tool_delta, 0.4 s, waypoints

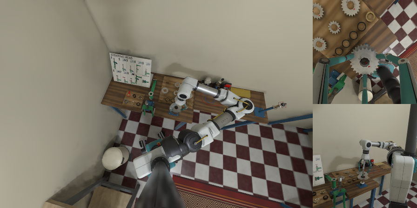R 174 873 305, 0 100 0, 4 0 -100, 81, tips 0 -46 199, 40 24 199, -41 24 199. Base. Camera 1785, 0 93 36, 100 0 0

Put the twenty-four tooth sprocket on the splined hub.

R500500506500500500485t500508499i489494499m510495499 B500500500
